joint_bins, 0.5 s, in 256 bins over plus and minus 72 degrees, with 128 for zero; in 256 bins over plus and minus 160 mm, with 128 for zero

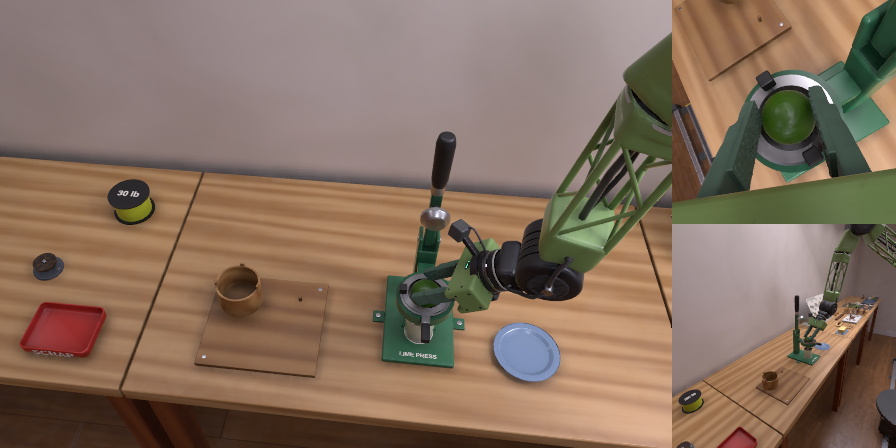R joints 0 52 119 134 38 10, 886 105 149, 55 44 -71, 62 -79 -1, 44. Torso joints 816. Base. Camera 439 476 953, 60 -28 -75, -43 -90 -1

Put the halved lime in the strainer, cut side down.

128 129 128 129 129 127 126 128 128 128 128
